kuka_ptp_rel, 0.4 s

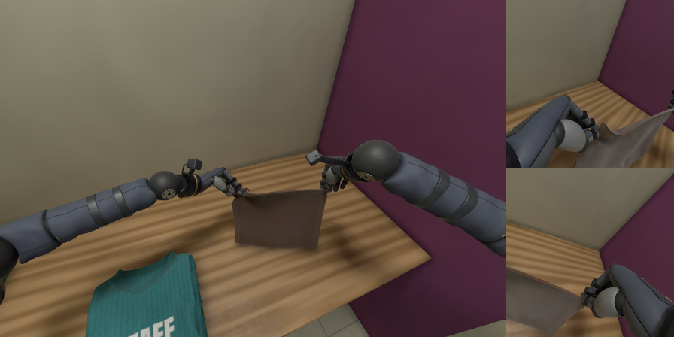R joints 62 53 -57 123 45 -90 68, 523 -209 287, 4 5 -100, 99 -14 3, 0, tips 17 45 123, 23 52 126, 3 45 124, -13 47 121, -28 49 109. L joints 61 48 -76 104 69 -26 65, 556 43 238, -10 -78 -62, -99 14 -1, 0, tips 19 -40 124, 22 -51 126, 4 -46 125, -13 -47 122, -28 -49 109. Torso joints 782. Base. Head 0 41. Camera 134 0 702, 75 0 -66, 0 -100 0

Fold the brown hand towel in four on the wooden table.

R: PTP_REL {A1 -0.32, A2 -0.95, A3 -2.41, A4 -4.90, A5 -1.86, A6 4.38, A7 -1.49}
L: PTP_REL {A1 1.79, A2 -3.36, A3 -2.74, A4 -6.07, A5 2.84, A6 0.75, A7 -4.06}
